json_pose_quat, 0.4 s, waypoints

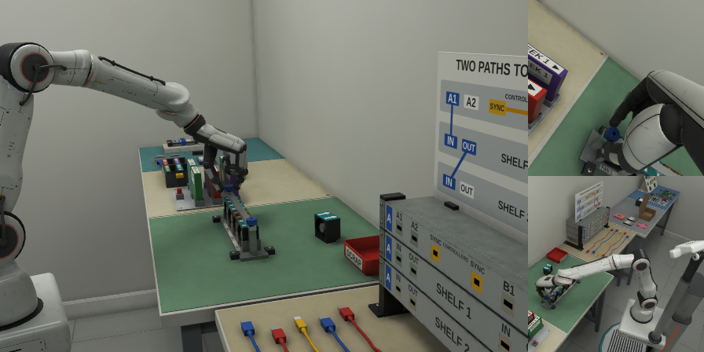R 683 210 100, 4 -1 -100, 98 -21 4, 16, tips 20 39 176, 24 89 178, 9 63 99, -14 59 89, -31 58 80. Base. Camera 120 -1239 530, 41 88 -25, 90 -43 -4
{"arm": {"position": [0.683, 0.210, 0.100], "rotation": [0.015, 0.776, 0.630, 0.013], "gripper": 0.016, "thumb": [0.020, 0.039, 0.176], "index": [0.024, 0.089, 0.178], "middle": [0.009, 0.063, 0.099], "ring": [-0.014, 0.059, 0.089], "little": [-0.031, 0.058, 0.080]}, "base": [0.000, 0.000, 0.000]}

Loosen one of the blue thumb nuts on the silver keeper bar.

{"arm": {"position": [0.684, 0.209, 0.101], "gripper": 0.000, "thumb": [0.021, 0.054, 0.174], "index": [0.025, 0.073, 0.175], "little": [-0.030, 0.058, 0.079]}}
